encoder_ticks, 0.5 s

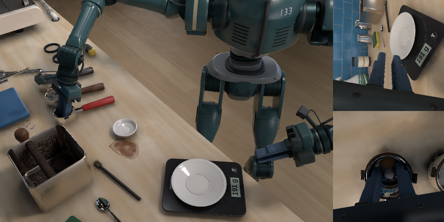R joints 38 103 -57 95 -95 55 41, 362 -631 24, 26 -23 -94, -65 -76 1, 25. L joints 60 30 -54 87 -75 51 -134, 550 -11 138, 18 -91 -37, -7 36 -93, 12. Torso joints 410. Camera 1045 -171 750, -71 -11 -70, -14 99 -1
2485,3217,1397,3132,962,2677,2512,25,2730,2393,1433,3043,1194,2624,519,12,410

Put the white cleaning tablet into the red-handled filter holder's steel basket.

2495,3245,1416,3157,980,2703,2511,23,2730,2393,1433,3044,1194,2624,519,12,410
